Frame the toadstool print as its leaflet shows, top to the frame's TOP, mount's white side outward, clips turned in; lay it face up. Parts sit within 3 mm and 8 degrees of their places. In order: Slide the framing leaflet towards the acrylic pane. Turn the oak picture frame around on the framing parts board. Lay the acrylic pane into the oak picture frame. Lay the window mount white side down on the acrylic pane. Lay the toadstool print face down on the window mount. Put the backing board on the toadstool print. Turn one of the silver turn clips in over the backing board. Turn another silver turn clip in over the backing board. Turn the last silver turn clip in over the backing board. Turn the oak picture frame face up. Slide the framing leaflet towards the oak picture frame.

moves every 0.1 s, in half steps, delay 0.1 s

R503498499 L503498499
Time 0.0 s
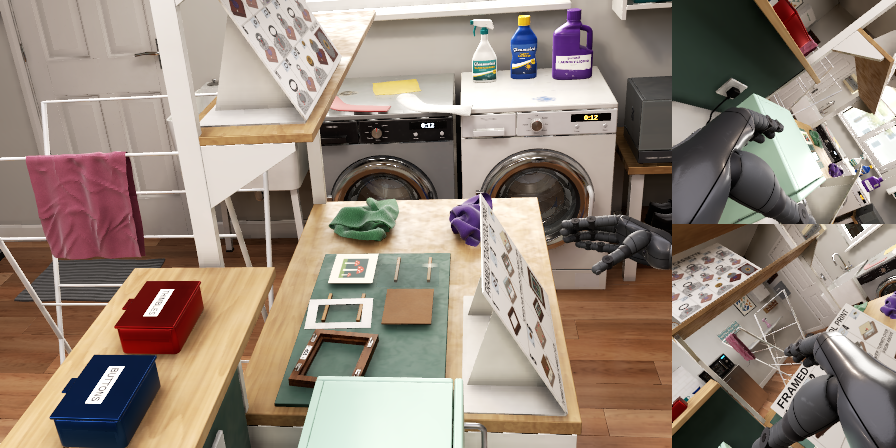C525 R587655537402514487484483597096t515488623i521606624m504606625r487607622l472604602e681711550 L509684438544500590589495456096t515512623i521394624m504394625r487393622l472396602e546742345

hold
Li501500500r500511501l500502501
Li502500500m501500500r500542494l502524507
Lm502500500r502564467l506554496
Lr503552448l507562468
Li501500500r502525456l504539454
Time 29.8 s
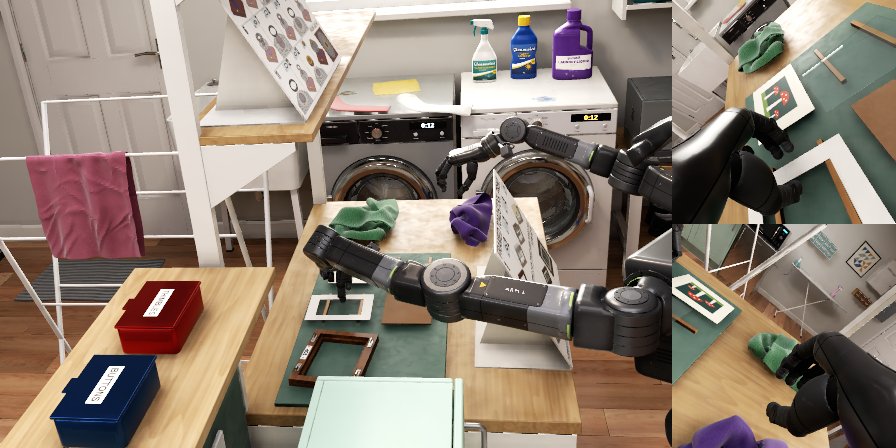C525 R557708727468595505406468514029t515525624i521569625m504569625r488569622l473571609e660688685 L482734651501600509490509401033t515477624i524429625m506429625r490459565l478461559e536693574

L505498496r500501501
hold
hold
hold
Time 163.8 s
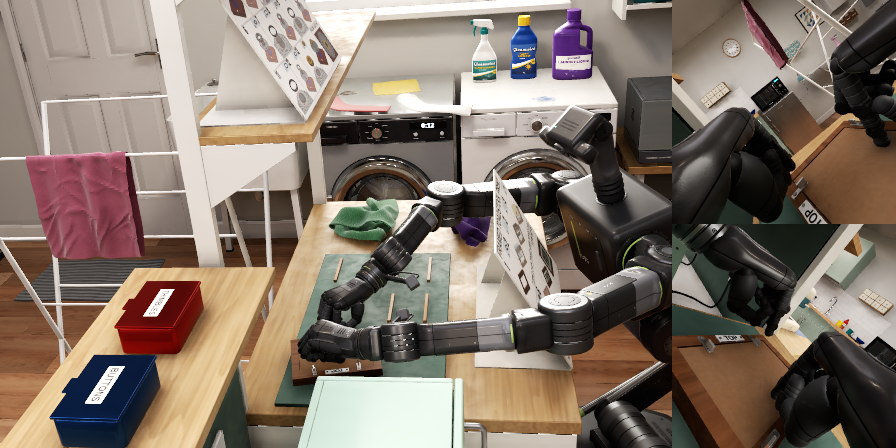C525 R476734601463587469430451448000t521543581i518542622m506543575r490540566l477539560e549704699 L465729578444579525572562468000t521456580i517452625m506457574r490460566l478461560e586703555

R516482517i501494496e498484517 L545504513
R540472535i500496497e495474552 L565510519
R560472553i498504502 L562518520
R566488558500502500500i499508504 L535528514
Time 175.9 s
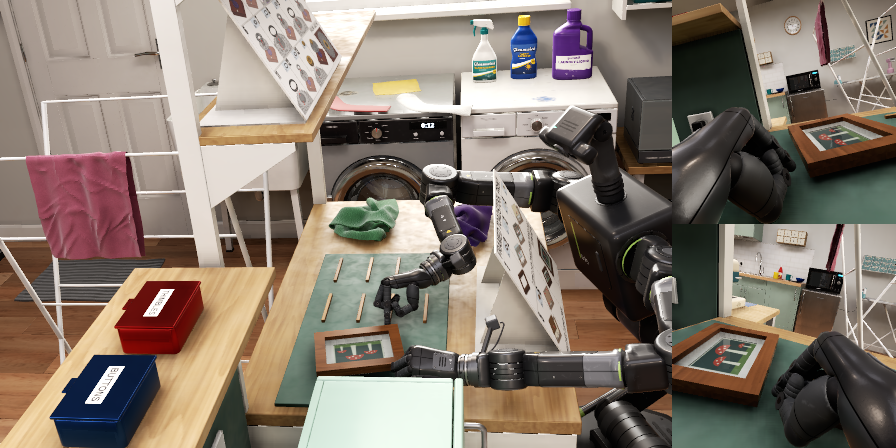C525 R506735618459576449410458510000t522544581i518546624m506543575r490540566l477539560e548701718 L509736570440565547577562515000t521456580i518453624m506457574r490460566l478461560e630707526

R496478512e502484508 L498476495
R490456519e506474519 L495454484
R483434527e508466527 L489432474
R481424531e509466530 L487424470
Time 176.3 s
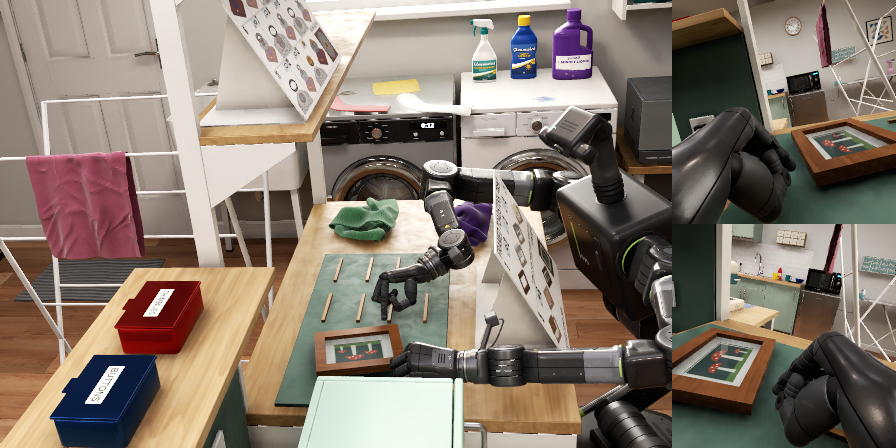C525 R504731619459576449410458510000t522544581i517548625m506543575r490540566l477539560e548698721 L509731568440564547577562515000t521456580i518452625m506457574r490460566l478461560e630704526

R481432531e510466528 L487430473
R485448524 L491446479
R492462516 L494462486
R497480510 L498480495
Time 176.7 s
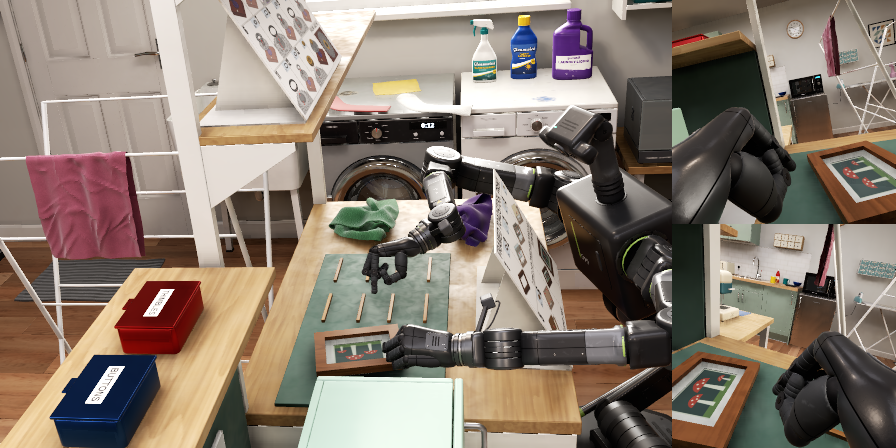C525 R500717625459576449410458510000t522544581i517548625m506543575r490540566l477539560e550690727 L506717562440565547577562515000t521456580i518452625m506457574r490460566l478461560e629695528

R500490504
hold
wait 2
Lt500500503i499496501m500500501
Lt499503520i499481504m499499513
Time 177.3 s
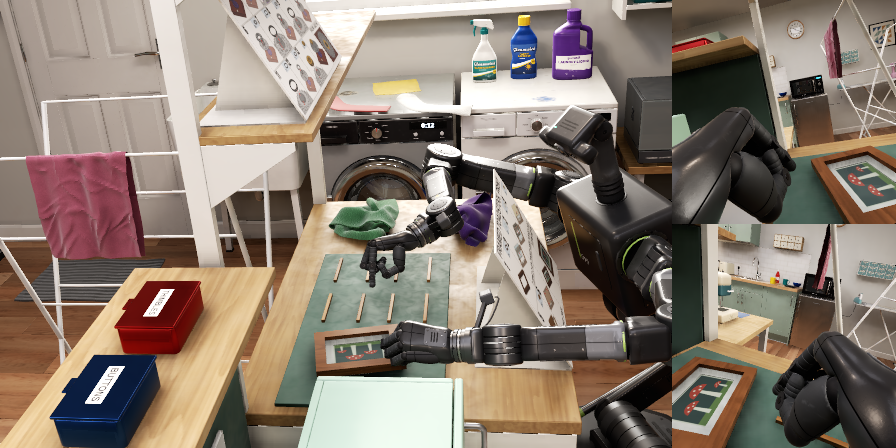C525 R500715626459576449410458510000t522544581i517548625m506543575r490540566l477539560e551690727 L505715561440565547577562515000t521456581i518452625m506457574r490460566l478461560e629695528

Lt497521540i501461504m498486535
Lt495545540i503451500m499455547l501500500
Lt496549524i506460497m501446537
Lt498536505i506478496m502456516
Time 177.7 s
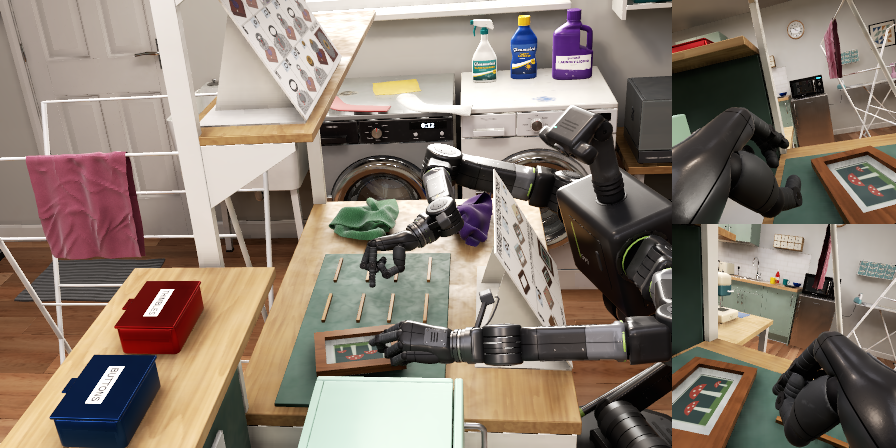C525 R500715626459576449410458510000t522544581i517548625m506543575r490540566l477539560e551690727 L505715561440565547577562515047t517484624i519412628m504432618r490460566l478461560e629695528

Lt499518498i504487497m502475503
Lt500508498m500488499
Lm500493500
hold
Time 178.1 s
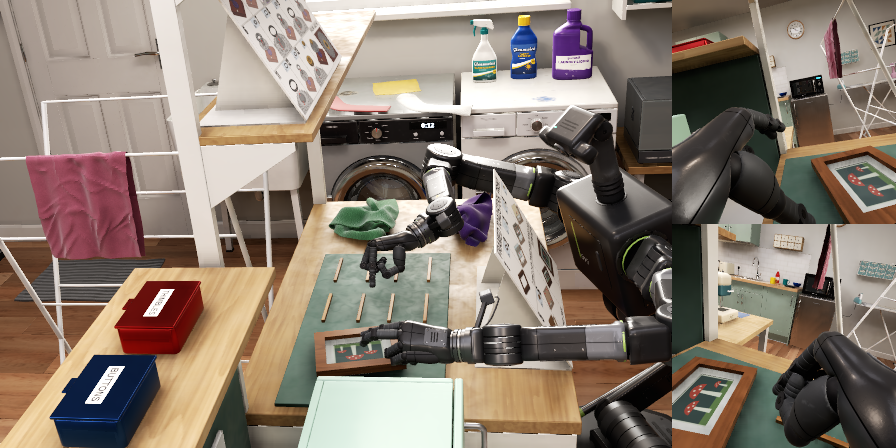C525 R500715626459576449410458510000t522544581i517548625m506543575r490540566l477539560e551690727 L505715561440564547577562515096t515511623i524395624m506395625r490460566l478461560e629695528

Lt500501500m500499500
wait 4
L504498500489504503500t500499500i500501500m500501500
L511500497475510509500t500497501i500503501m500503500
L517506493453518516500t500494501i500504501m500504500l501500499
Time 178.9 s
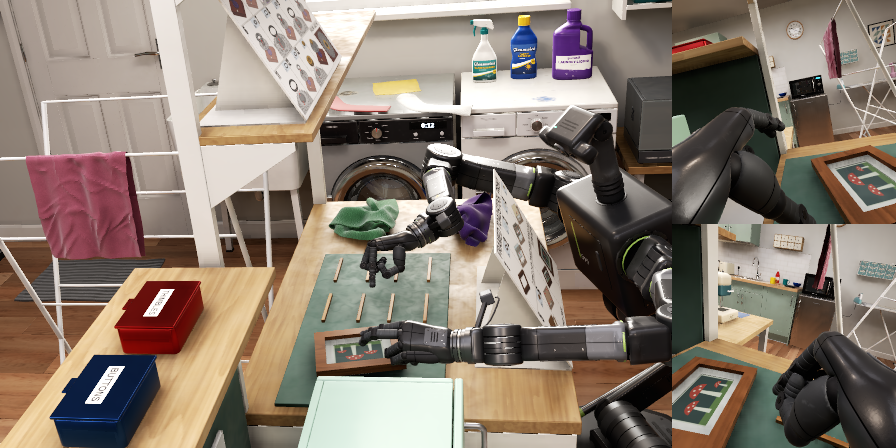C525 R500715626459576449410458510000t522544581i517548625m506543575r490540566l477539560e551690727 L506716561439566545576564510096t515512623i524395624m506394625r490460566l478461560e630696527

L523510492434524521500t500496501i500504501m500502500
L526510489422526526500t500496501
L529508488419528529500t500493502i500504501m500503501r500500499l500499499
L530504487419530534500t500497500i500503500m500505500r501500500l500499500
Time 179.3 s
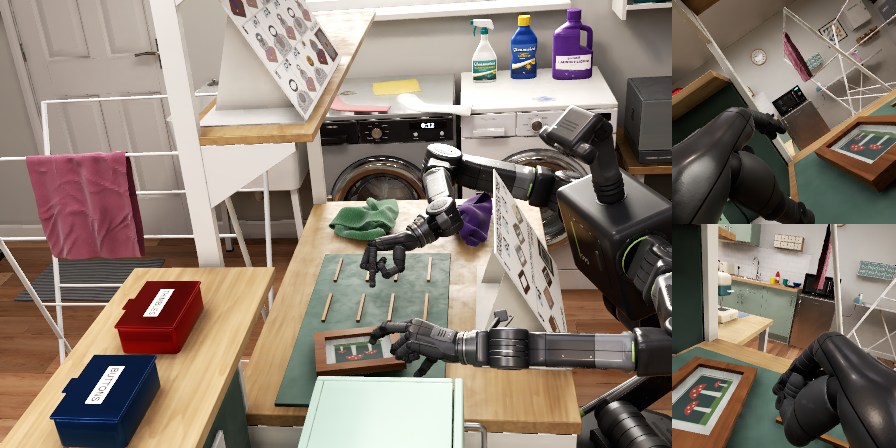C525 R500715626459576449410458510000t522544581i517548625m506543575r490540566l477539560e551690727 L510718557433571522563569465093t515507624i524399625m506397625r490460566l479461559e634703526

L528502486420530534500t500496500m500502500r500499500
L528500486419530536500t500502499r500500501l500500501
L528496486420530539500t499498500i500504500m500504500
L527494487424530541500t500497500
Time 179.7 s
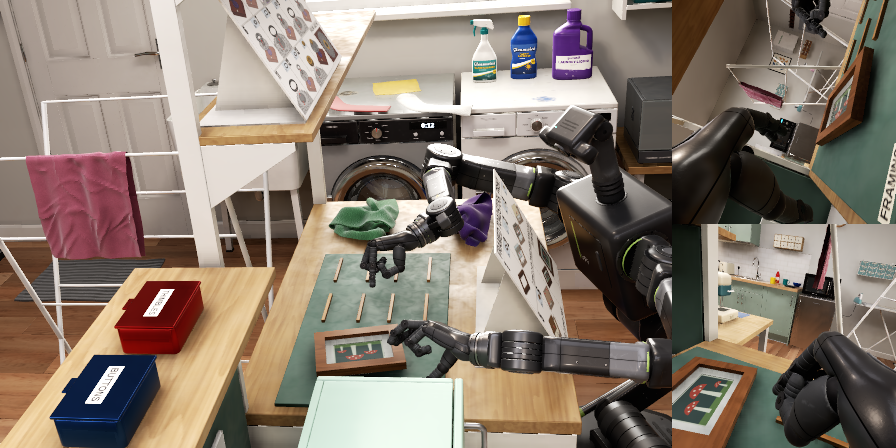C525 R500715626459576449410458510000t522544581i517548625m506543575r490540566l477539560e551690727 L514719553420560501538551423086t515502625i523402625m506400625r490460566l479460559e637707525

L527492487425530544500t500496500i500505500
L529490488425530544500i500504500m500505500
L531486489425530546500t500497500i500504500m500505500
L533484493427532547500t500497500i500504500m500505500
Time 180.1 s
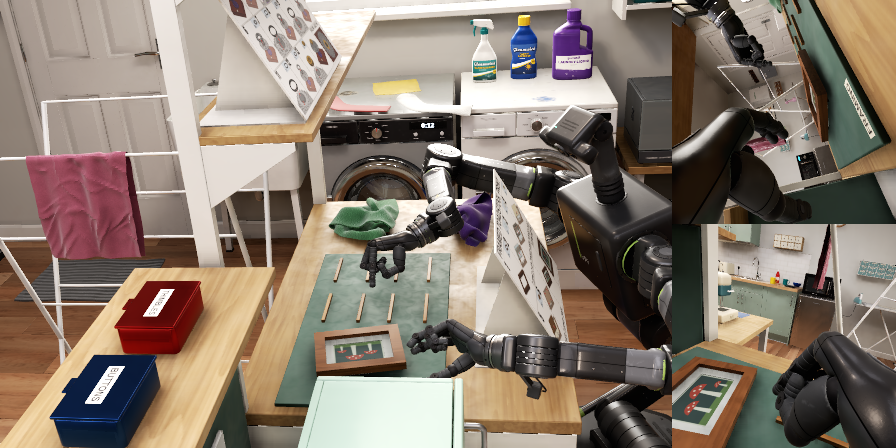C525 R500715626459576449410458510000t522544581i517548625m506543575r490540566l477539560e551690727 L520716550404527495506502400077t515499625i523408626m506406625r490460566l478461560e644711524

L536486497426532549500t500497500i500504500m500505500
L537486499428532550500t500497500i500504500m500505500
L539486503431532552500t500497500i500504500m500505500
L543486505433532553500t500497500i500504500m500504500
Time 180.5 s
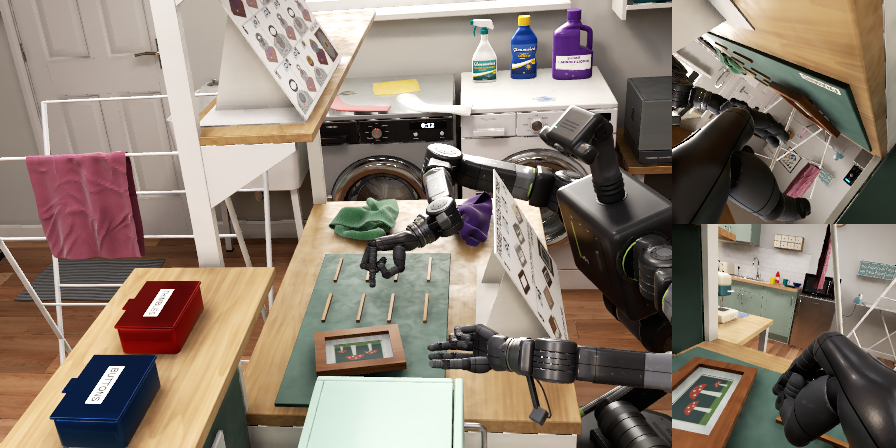C525 R500715626459576449410458510000t522544581i517548625m506543575r490540566l477539560e551690727 L528712549401492513492451413068t515496625i523413626m506413626r490460566l478461560e650712523

L545488508431534554500t500497500i500504500m500505500
L549488510432534554500t500497500i500504500
L552490512434536555500t500494500i500505500m500505500
L554494513436536556500t500497500
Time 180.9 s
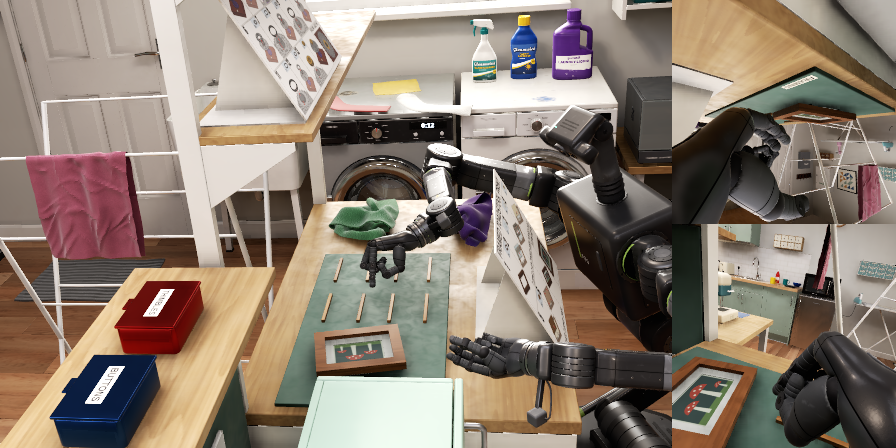C525 R500715626459576449410458510000t522544581i517548625m506543575r490540566l477539560e551690727 L538710552417469546502415447059t515492625i523418626m506418626r490460566l478461560e657712524

L557496517436536556500t500495500i500504500m500505500
L561500517438538557500
L566504517439540558500t500496500i500504500m500505500
L566506517441542559500t500496500
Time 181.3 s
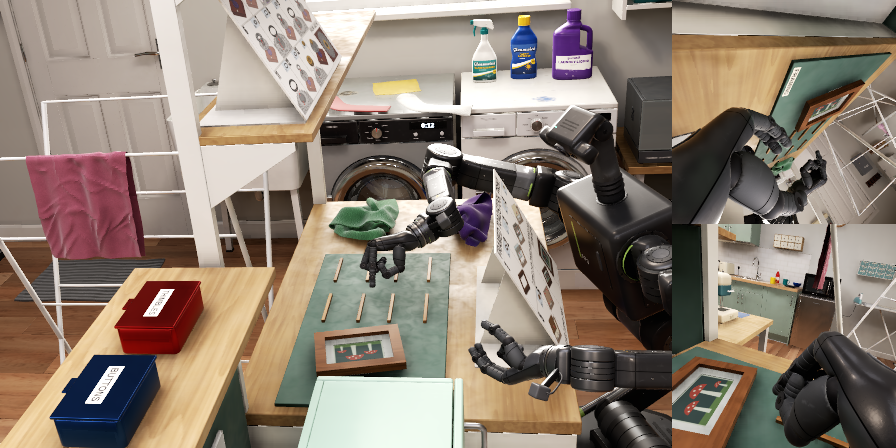C525 R500715626459576449410458510000t522544581i517548625m506543575r490540566l477539560e551690727 L551710556448469579532406485049t515487625i523423626m506423626r490460566l478461560e664710525

L568508518441542559500t500496500i500505500m500504500
L570512517442542557500t500495500e527500505
L570514517445544557500t500495500i500505500m500504500e525502504
L564514516451540553500t500495500e524504506
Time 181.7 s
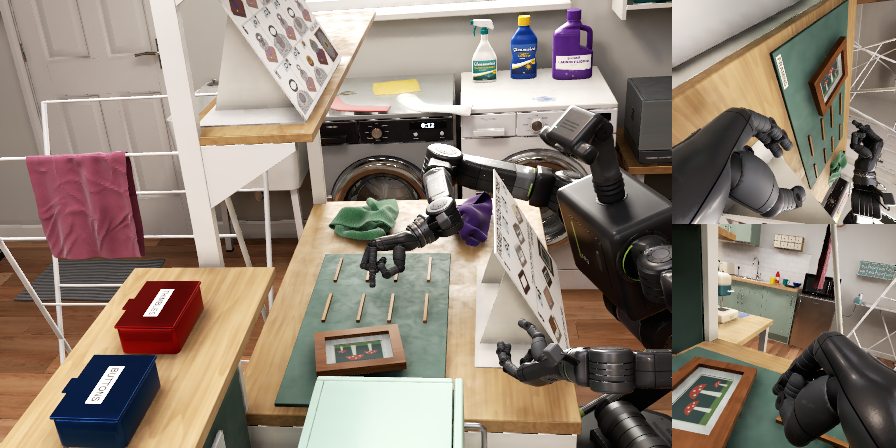C525 R500715626459576449410458510000t522544581i517548625m506543575r490540566l477539560e550690727 L565713559479489597563422504041t515483625i523427626m506427626r490460566l478461560e669709526

L554510513459534544500t500498500i500501500m500501500
L540510510471524530500t500494499i500503499m500503499r500500499l501500499
L524504506483514518500t500497500i501500500m500501500r500500499l501500500
L512500504493508510500r500499500
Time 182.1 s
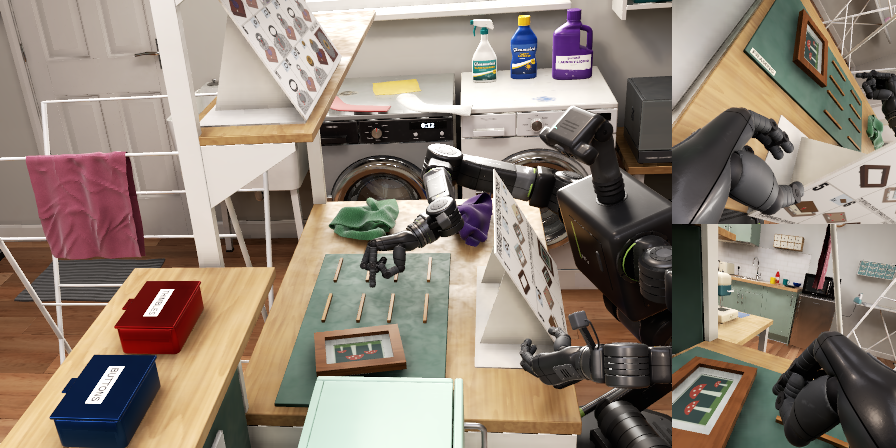C525 R500715626459576449410458510000t522544581i517548625m506543575r490540566l477539560e550690727 L577717561503515599585447506033t515478625i523430625m506430625r490460566l479461560e674709527

Li500499500m500499500r500500501
L501496503
hold
hold
L502498513
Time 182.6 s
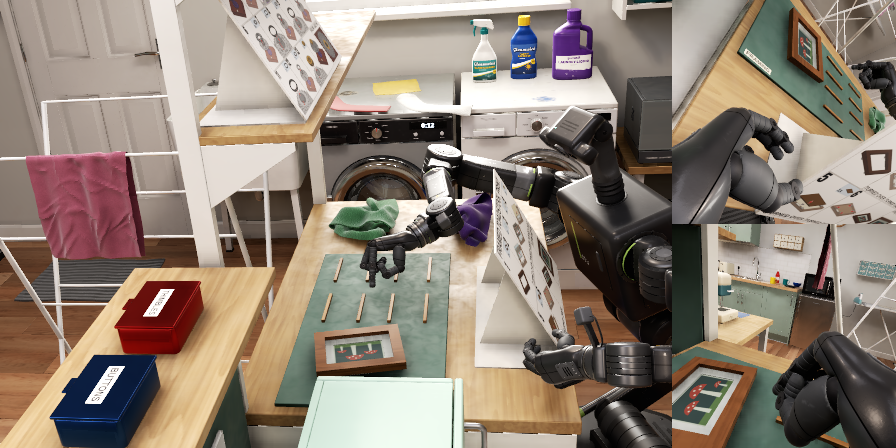C525 R500715626459576449410458510000t522544581i517548625m506543575r490540566l477539560e550690727 L579717562506519598587451504031t515476625i524430625m506430625r490460567l479461560e675709527

L506498523
L509498539
L508498552t500497499i500502500m500502500
L508498557t500496499i500500501m500501500r500500499
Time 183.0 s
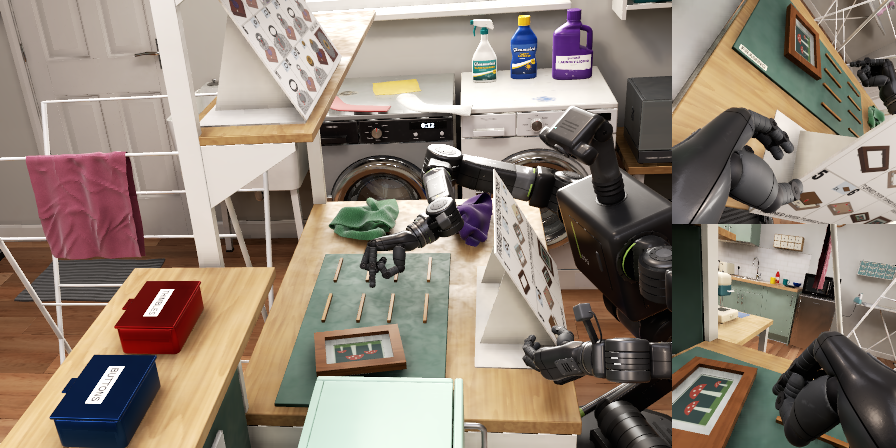C525 R500715626459576449410458510000t522544581i517548625m506543575r490540566l477539560e550690727 L580717567506519598587451504031t515476625i524430625m506430625r490460567l479461560e677709528

L509496550t500492498i500502499m500503499r500500498l500500498
L509496539t499497500i500503500m500504500r500500499l500501500
L505498528t500499500i500502500m500501500l500501500
L503498515t500496499i500503499m500502499r500500499l500500499
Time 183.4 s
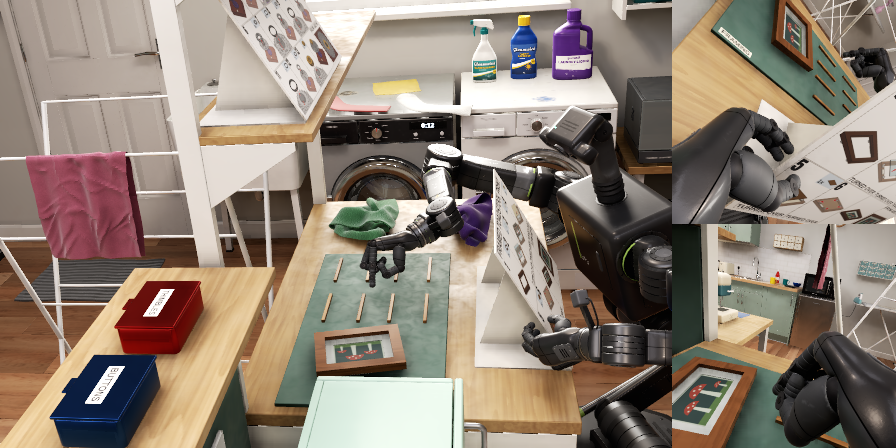C525 R500715626459576449410458510000t522544581i517548625m506543575r490540566l477539560e550690727 L581717576506519598587451504022t515470623i523433625m506433625r490460565l479461559e678708528

Lt500500501i500502500m500501500r500500501l500499500
Lt500498500m500502500r500499500
Lt500502501i500499501m500500501r500500501l500500501
Lt500497500i500504500m500504500
Li500504500
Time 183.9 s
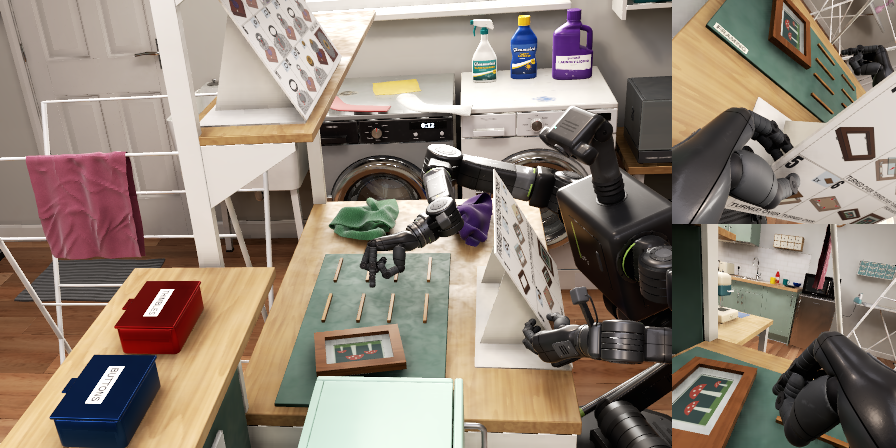C525 R500715626459576449410458510000t522544581i517548625m506543575r490540566l477539560e550690727 L581717578506519598587451504019t515469624i524435625m506435625r490460566l479461559e678708528

Lt500496500i500505500m500504500
Lt500497500i500504500m500504500
Lt500497500i500504500m500504500
Lt500497500i500505500m500504500
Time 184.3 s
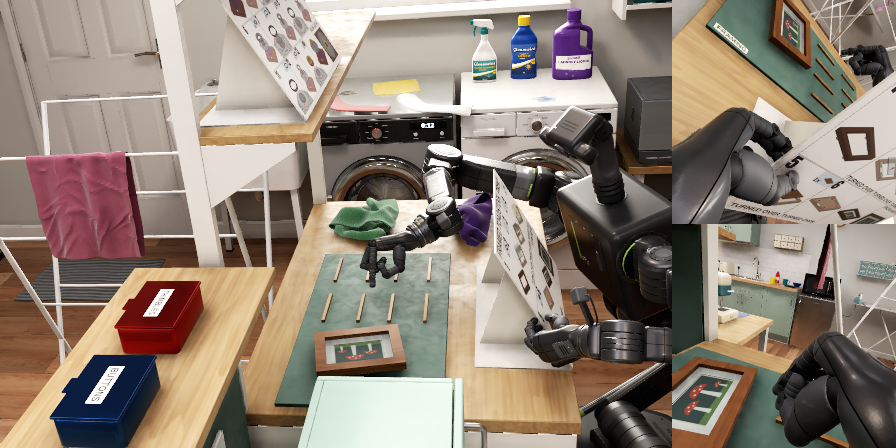C525 R500715626459576449410458510000t522544581i517548625m506543575r490540566l477539560e550690727 L581717577506519598587451504010t515465624i524441625m506440625r490460566l478461559e678708528

Lt500497500i500505500m500504500
Lt500497500i500505500m500504500
Lt500496500i500505500m500504500
Lt500501500i500504500m500504500
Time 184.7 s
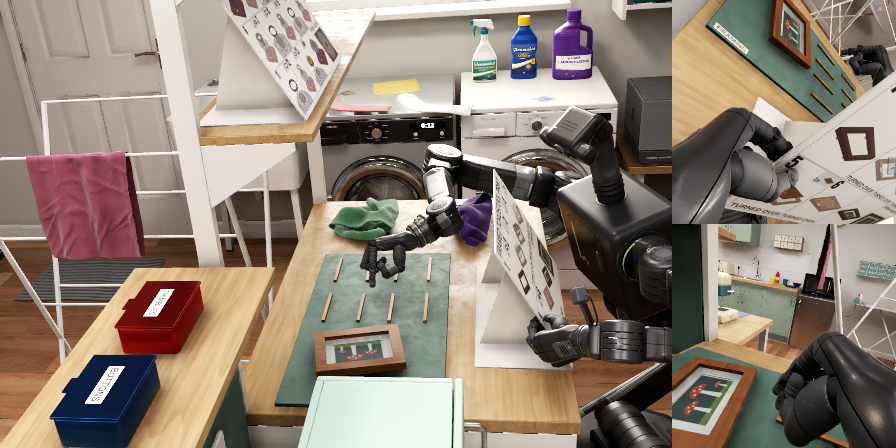C525 R500715626459576449410458510000t522544581i517548625m506543575r490540566l477539560e550690727 L581717577506519598587451504002t515463624i524446626m506445625r490460566l478461559e678708528

Lt500499500i500501500m501500500
Lt500494498i499503499m500501499r500500499
Lt501487496i498504498m500503498r500500497l501500497
Lt501484494i498506497m499505497
Lt501486495r500500497
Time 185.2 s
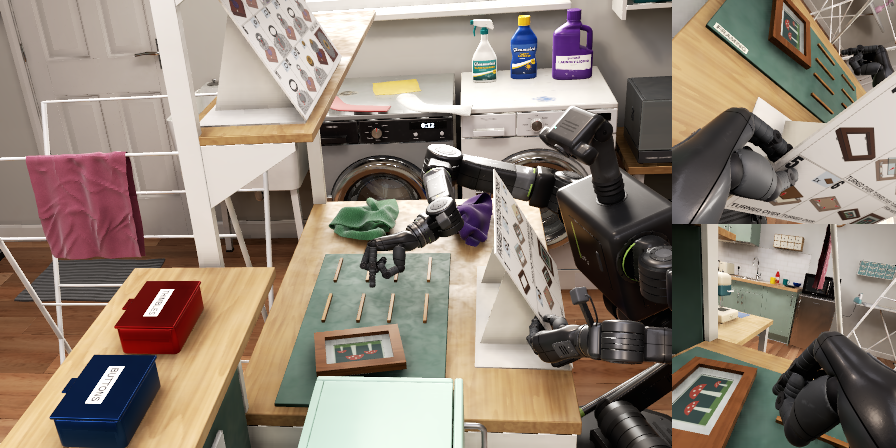C525 R500715626459576449410458510000t522544581i517548625m506543575r490540566l477539560e550690727 L581717578506519598587451504000t515462624i523448626m506447625r490460565l479461559e678708529

R501498503 Lt501486495i499507497m500506497r500500497l501500497
hold
Lr500500497
Lm499505498r500500497l500500498
L499498497
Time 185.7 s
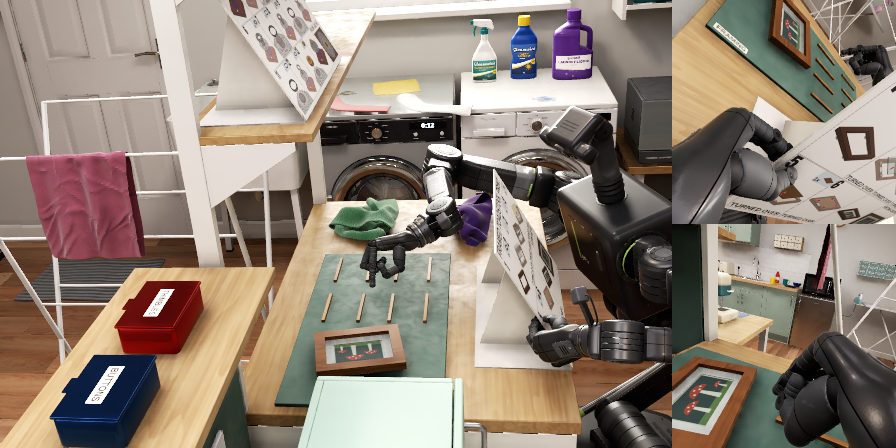C525 R500715626459576449410458510000t522544581i517548625m506543575r490540566l477539560e550690727 L581717578506519598587451504000t515461624i524448625m507447624r491460560l479461554e678708529

L497498489
L491498475r499499498l500499498
L487498457
L481498442
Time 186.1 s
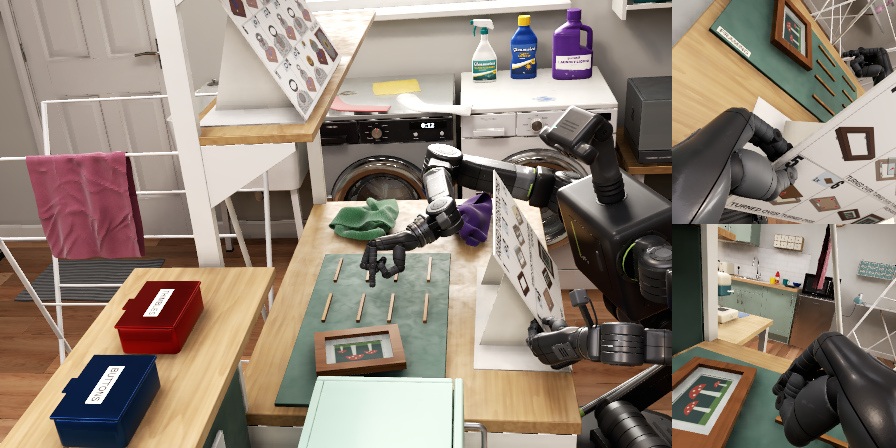C525 R500715626459576449410458510000t522544581i517548625m506543575r490540566l477539560e550690727 L580717574506519598587451504000t515461624i524448625m506447625r490460558l479460552e676709528

L478498439r500498499l500499499
L479496437
L479496437
L479496437
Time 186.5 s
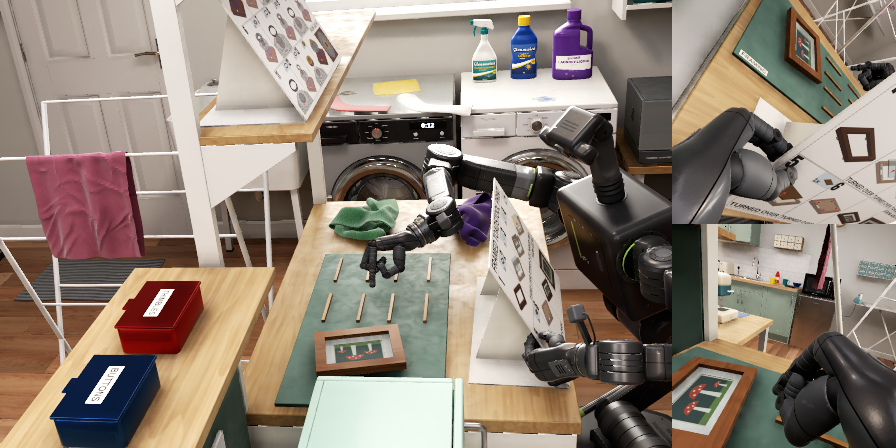C525 R500715626459576449410458510000t522544581i517548625m506543575r490540566l477539560e550690727 L576717562506519598587451504000t515461624i524448625m506447625r490458556l478459551e672709526

L478496439
L481496447
L486496458
L491496470
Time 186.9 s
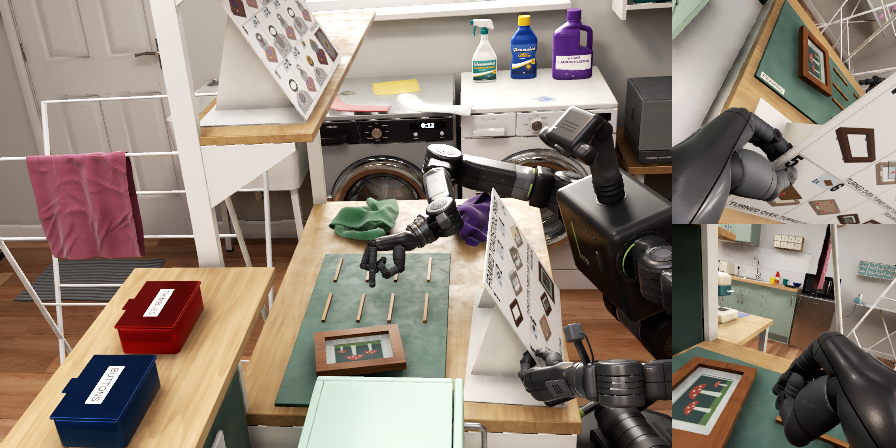C525 R500715626459576449410458510000t522544581i517548625m506543575r490540566l477539560e550690727 L571717549506519598587451504000t515461624i524448625m506447625r490458556l478459551e664710525

L495496479
L497496489
hold
hold
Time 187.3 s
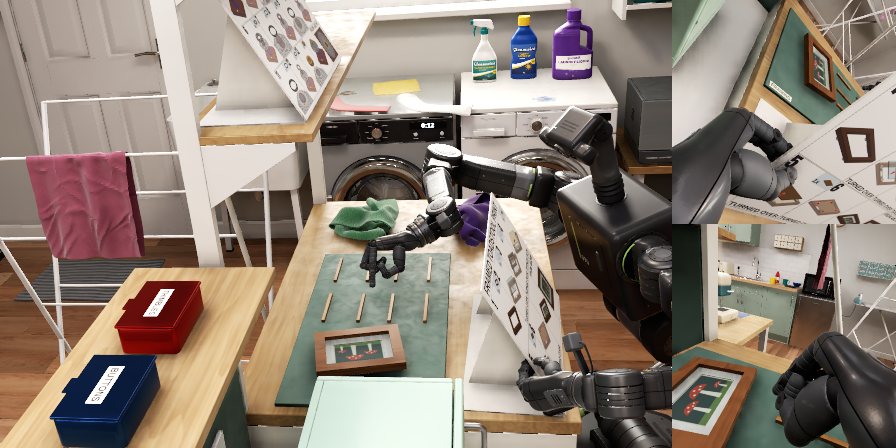C525 R500715626459576449410458510000t522544581i517548625m506543575r490540566l477539560e550690727 L569717543506519598587451504000t515461624i524448625m506447625r490458556l478459551e661711524

hold
Lt501493498i499504499m500503499
Lt501500500i500501500m500501500
Lt500501500i500499500m500499500
Lt500502500i500498500m500498500
Lt500502500i500498500m500497500
Lt500503500i500497500m500497500
Lt500505500i500493500m500494500r500501504l500500502
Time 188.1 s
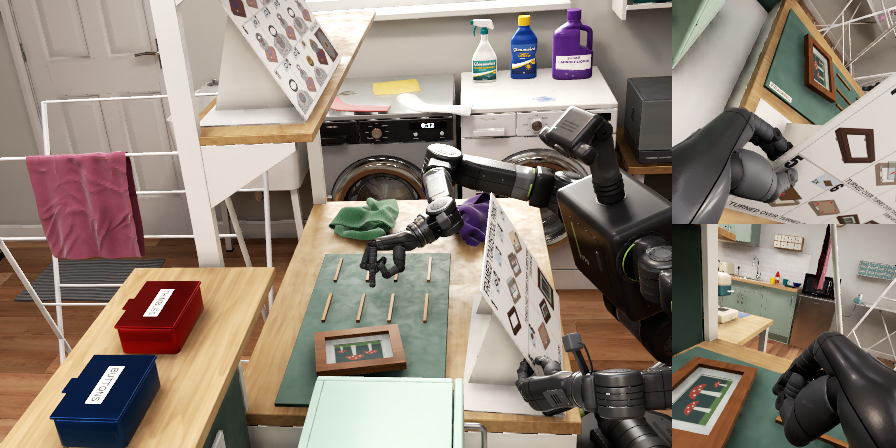C525 R500715626459576449410458510000t522544581i517548625m506543575r490540566l477539560e550690727 L569717543506519598587451504003t515463624i524446626m506445625r490458556l478459551e661711524

Lt500503500l500501503
Lt500502500r500503504l501502506
Lt500501500r500501505
L501498498i500499500m500499500l500500503
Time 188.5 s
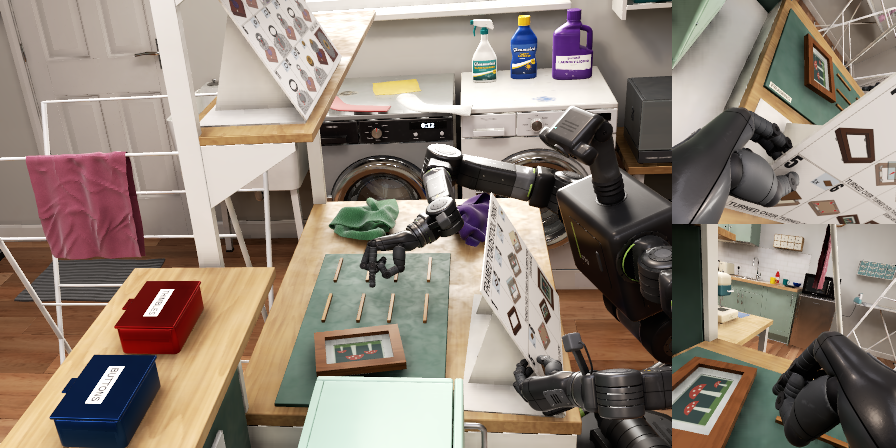C525 R500715626459576449410458510000t522544581i517548625m506543575r490540566l477539560e550690727 L569717543506519598587451504013t515467624i524439626m506439625r490460561l479461555e661711524

L498498490t500501500r500499503l500500503
L495496475t500504500i500496500m500496500r500500502l500500502
L491496457r500500502
L488496446t500505500i500495500m500495500
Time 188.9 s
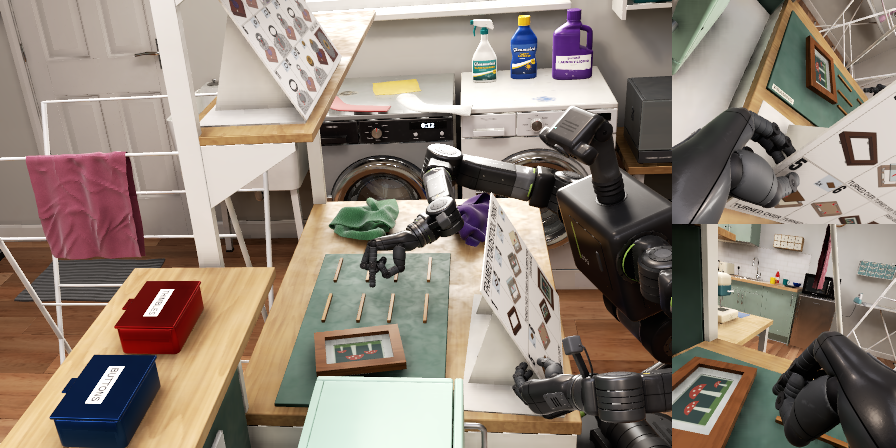C525 R500715626459576449410458510000t522544581i517548625m506543575r490540566l477539560e550690727 L569717541506519598587451504016t515469624i524438626m506438625r490460564l479461559e659711524

L488498442t500504500i500496500m500496500l500500501e452498497
L491498452t500504500m500496500
L495496468m500498500
L497498485
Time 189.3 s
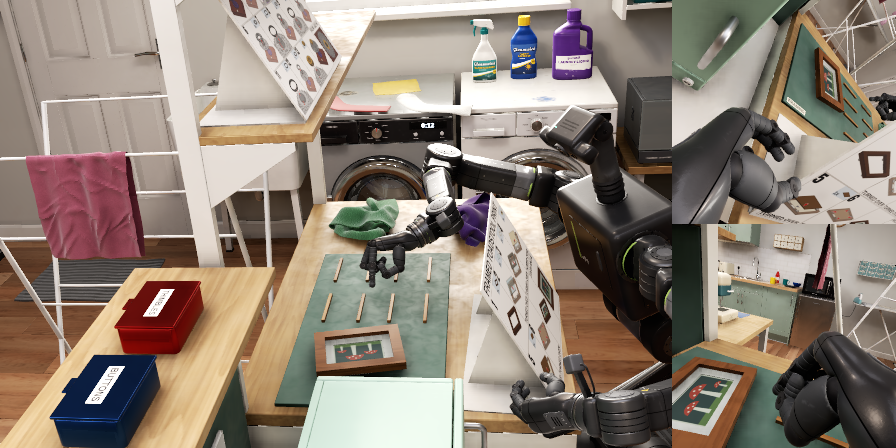C525 R500715626459576449410458510000t522544581i517548625m506543575r490540566l477539560e551690727 L566717529505518598587451504027t515474624i524432626m506432625r490460566l478461560e650711523

L500496496
hold
hold
hold
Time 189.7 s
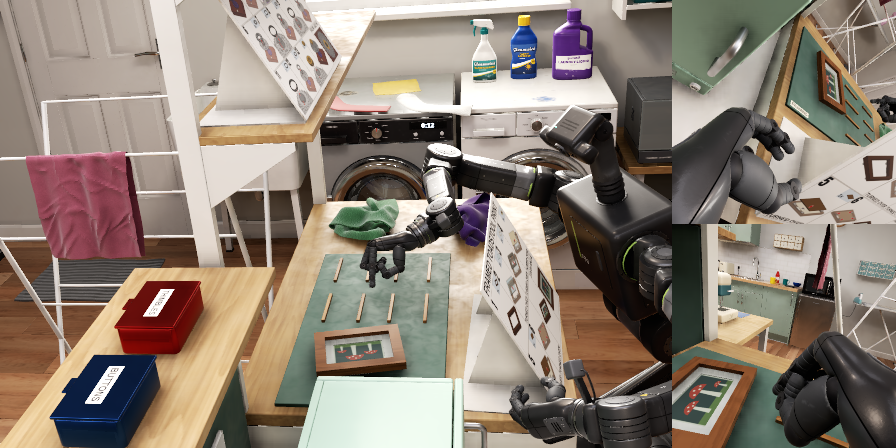C525 R500715626459576449410458510000t522544581i517548625m506543575r490540566l477539560e551690727 L565717526506519598587451504029t515475624i524432626m506431625r490460566l478461560e648711524

hold
hold
hold
hold
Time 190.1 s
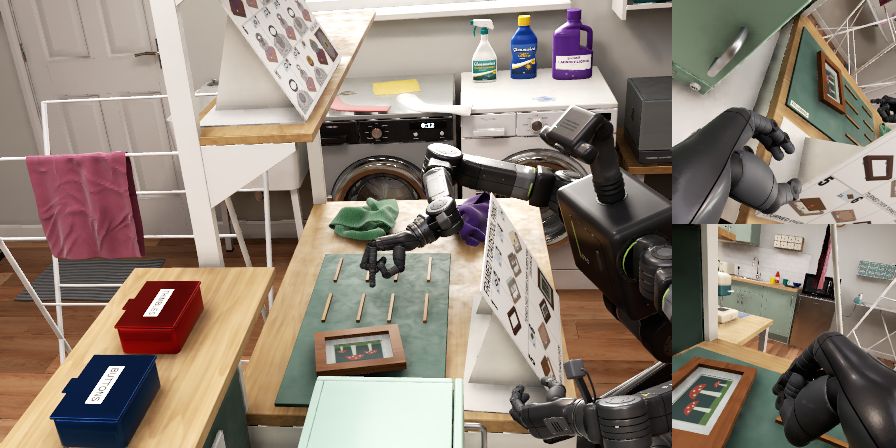C525 R500715626459576449410458510000t522544581i517548625m506543575r490540566l477539560e551690727 L565717526506519598587451504029t515475624i524432626m506431625r490460566l478461560e648711524

hold
hold
hold
hold
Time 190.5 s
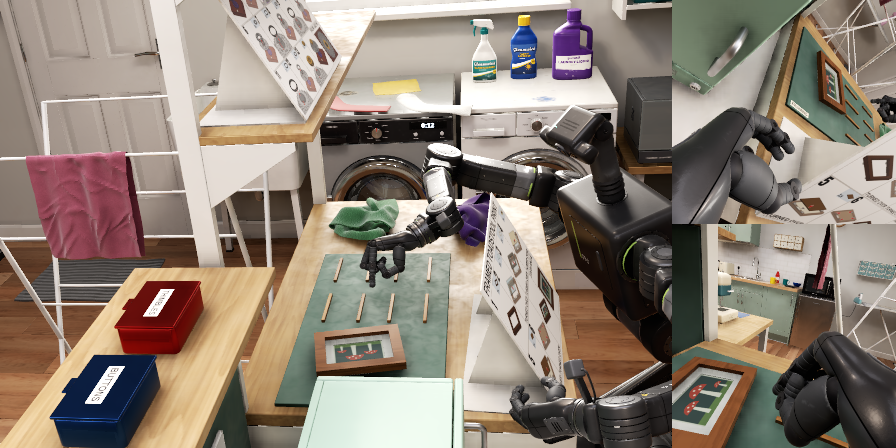C525 R500715626459576449410458510000t522544581i517548625m506543575r490540566l477539560e551690727 L565717526506519598587451504029t515475624i524432626m506431625r490460566l478461560e648711524

done
